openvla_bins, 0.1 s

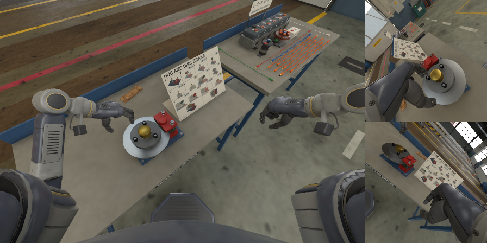R 309 7 526, -1 55 84, -71 -59 38, 7, tips 15 31 124, 15 63 125, 7 43 74, -10 40 66, -21 39 59. L -251 15 594, 1 54 84, -83 47 -30, 69, tips 15 -5 124, 24 -89 126, 6 -89 125, -10 -41 66, -22 -39 60. Base. Head 0 57. Camera 756, 0 -54 -84

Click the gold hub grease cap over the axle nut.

128 128 128 128 128 128 19 128 128 128 128 128 128 128 128 128 128 128 128 128 128 128 116 126 114 129 123 120 183 128 128 128 128 128 128 128 128 128 128 128 128 128 128 128 128 128 128 128 128
